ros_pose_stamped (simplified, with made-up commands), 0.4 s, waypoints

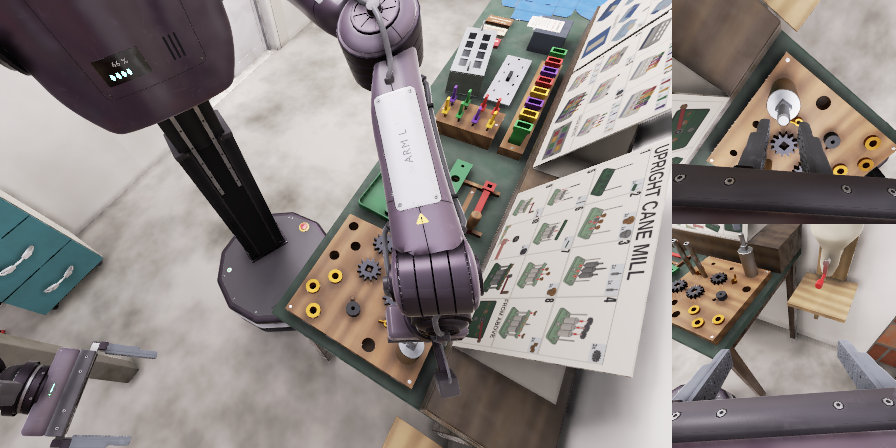R 462 -284 213, 47 67 -57, 82 -57 0, 110. L 628 154 169, 0 0 -100, -51 -86 0, 29. Base. Camera 680 18 766, -47 20 -86, 53 84 -9
right_pose: {position: {x: 0.4620, y: -0.2841, z: 0.2130}, orientation: {x: -0.786, y: -0.411, z: -0.410, w: 0.214}}
right_gripper: {position: 0.1100}
left_pose: {position: {x: 0.6276, y: 0.1544, z: 0.1686}, orientation: {x: 0.964, y: -0.266, z: -0.001, w: 0.001}}
left_gripper: {position: 0.0287}
base: {forward: 0.0000, left: 0.0000, turn_left: 0.000}

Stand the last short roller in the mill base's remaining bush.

right_pose: {position: {x: 0.4620, y: -0.2843, z: 0.2130}, orientation: {x: -0.786, y: -0.411, z: -0.410, w: 0.214}}
left_pose: {position: {x: 0.6302, y: 0.1535, z: 0.1192}, orientation: {x: 0.964, y: -0.266, z: -0.001, w: 0.001}}
base: {forward: 0.0001, left: -0.0001, turn_left: 0.000}
